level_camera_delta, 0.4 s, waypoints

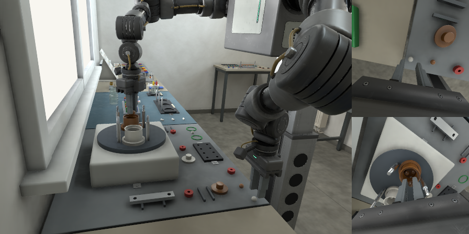R -152 279 863, 0 100 0, 52 0 85, 13. L 249 414 588, 1 100 0, -24 0 97, 29. Base. Camera 454, 1 33 94, 100 -4 0

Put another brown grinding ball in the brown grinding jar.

R500521499500500500495 L500522500500500500500 B500500500
